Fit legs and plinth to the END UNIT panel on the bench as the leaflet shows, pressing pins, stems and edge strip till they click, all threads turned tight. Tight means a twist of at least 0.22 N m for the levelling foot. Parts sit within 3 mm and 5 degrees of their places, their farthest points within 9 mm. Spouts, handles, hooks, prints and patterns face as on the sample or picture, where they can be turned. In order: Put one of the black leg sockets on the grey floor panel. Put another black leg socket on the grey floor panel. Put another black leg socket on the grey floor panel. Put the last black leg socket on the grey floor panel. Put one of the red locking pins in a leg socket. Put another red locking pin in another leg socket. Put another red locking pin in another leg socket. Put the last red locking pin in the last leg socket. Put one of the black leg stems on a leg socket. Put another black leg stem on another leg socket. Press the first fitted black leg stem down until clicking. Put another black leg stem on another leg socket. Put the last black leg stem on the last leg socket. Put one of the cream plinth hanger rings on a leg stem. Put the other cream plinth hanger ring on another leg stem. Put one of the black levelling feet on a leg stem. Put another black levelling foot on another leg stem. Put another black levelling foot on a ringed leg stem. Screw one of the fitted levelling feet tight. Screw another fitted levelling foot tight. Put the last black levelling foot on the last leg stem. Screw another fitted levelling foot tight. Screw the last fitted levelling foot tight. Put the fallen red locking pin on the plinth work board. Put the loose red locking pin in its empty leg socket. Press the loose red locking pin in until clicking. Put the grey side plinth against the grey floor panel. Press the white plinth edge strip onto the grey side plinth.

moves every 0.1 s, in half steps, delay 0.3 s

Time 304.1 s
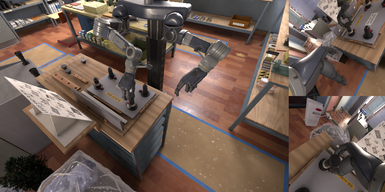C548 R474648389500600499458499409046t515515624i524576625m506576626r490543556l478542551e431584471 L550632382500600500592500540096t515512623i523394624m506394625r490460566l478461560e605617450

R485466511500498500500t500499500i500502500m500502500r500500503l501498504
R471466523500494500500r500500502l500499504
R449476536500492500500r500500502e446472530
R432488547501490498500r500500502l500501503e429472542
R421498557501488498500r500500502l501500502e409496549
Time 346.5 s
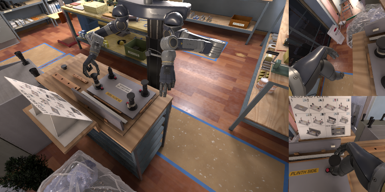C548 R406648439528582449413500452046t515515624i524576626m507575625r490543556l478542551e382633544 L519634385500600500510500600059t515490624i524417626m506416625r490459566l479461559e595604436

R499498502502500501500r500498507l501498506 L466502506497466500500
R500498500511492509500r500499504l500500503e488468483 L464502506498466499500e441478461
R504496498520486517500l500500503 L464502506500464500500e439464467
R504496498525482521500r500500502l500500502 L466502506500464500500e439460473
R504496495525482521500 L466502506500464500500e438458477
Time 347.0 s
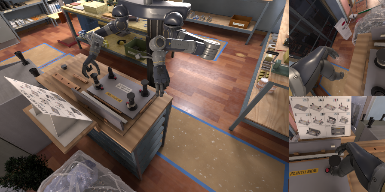C548 R406648439527583451413499451060t515509624i524584626m507584625r490541561l479540556e381633544 L511635386500600499483501598059t515490624i524417626m506416625r490459566l479461559e584601428

R504496495525482521500r500500502 L465502507500464500500e433458480
R504496498526482519500r500500502l501500501 L464502506500464500500e430464484
R504496498526484519500 L465502505500464500500e432468488
R505496497525484521500 L466502506500464500500e434472492
R505498497525482521500l500499501 L466504506499466502500e434476495
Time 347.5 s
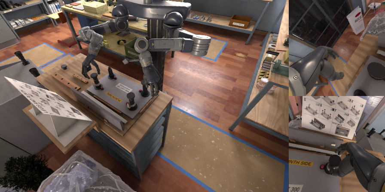C548 R406648438516596476423497436060t515509624i524584626m507584625r490541564l478540558e377619534 L502636387501600500450501587059t515490624i524417626m506416625r490459566l479461559e567590421

R505498497523476519500 L468504504499466502500e434480497
R504500498513446513500 L468504504500464500500e435482500
R503500503505416504500 L468504507500464500500e435486503
R501498506500408500500e492516566 L467504509500466500500e441490505
R500496503498410499500e496516549 L468504507500468500500e440492507
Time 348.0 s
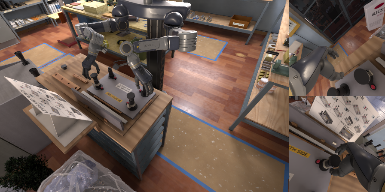C548 R407648438500600500439500421060t515509624i524584626m507584625r490541566l479539560e378607523 L492638388500600500424500565059t515490624i524417626m506416625r490459566l479461559e549583419

R502496501497412497500 L471506504500470500500e444496508
R503498500498412499500 L470508501500470503500e442504507
R503500500497408500500 L471508504500470503500e441506508
R503500500498402499500 L472508505500470500500e439500514
R503498503500400500500 L475508505500472500500e443496518
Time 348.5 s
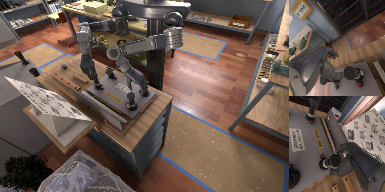C548 R407648438500600501519501402060t515509624i524584626m507584625r490541566l479539560e376611536 L483639389500600500407500538059t515490624i524417626m506416625r490459566l479461559e533580420

R503498503499398502500 L482504503500480500500e456498515
R503498503499396502500e520482410 L490502502500486500500e470500511
R506498502500398500500 L496502502499492502500e479500506
R504498501500398500500 L499502502499496502500
R503500503500398503500e544462404 L502500501
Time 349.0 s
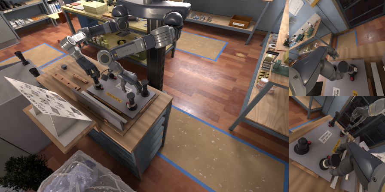C548 R407648438500600500590500457060t515509624i524584626m507584625r490541566l479539560e378616523 L475641390500600500401500514059t515490624i524417626m506416625r490459566l479461559e519579424

R502498504500418503500e537452427
R500496503500458500500
hold
hold
L500498503
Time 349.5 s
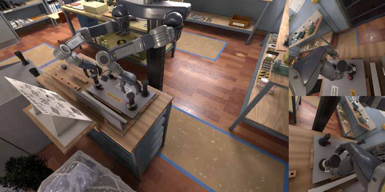C548 R407648438500600500592500539060t515509624i524584626m507584625r490541566l479539560e387606500 L474642389500600500401500511059t515490624i524417626m506416625r490459566l479461559e517579425

L502502501t500498500i500501500m500501500
L502510501t500491500i500504500m500504500r500500498l500500499
L502516501500498500500t500497500i500501500m500502500r500501500l500501500
L500520503t500501500
L500522503l500500501
